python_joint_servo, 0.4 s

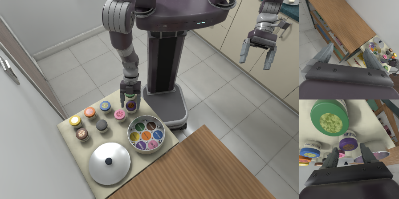R joints 22 49 55 97 -7 -53 -4, 366 -293 55, 52 -12 -84, 22 98 0, 67. L joints 32 -6 60 118 -62 -54 -159, 405 216 317, 76 -37 -53, -32 -93 18, 94. Torso joints 904. Base. Camera 846 -286 889, -51 9 -86, 16 99 1
right.servo_j([0.392, 0.860, 0.952, 1.688, -0.116, -0.923, -0.072])
right.gripper.move(0.067)
left.servo_j([0.563, -0.100, 1.046, 2.059, -1.089, -0.944, -2.781])
left.gripper.move(0.094)
torso.move(0.904)
base.move(0.000, 0.000, 0.000)

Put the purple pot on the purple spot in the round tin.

right.servo_j([0.390, 0.860, 0.951, 1.688, -0.114, -0.920, -0.072])
right.gripper.move(0.027)
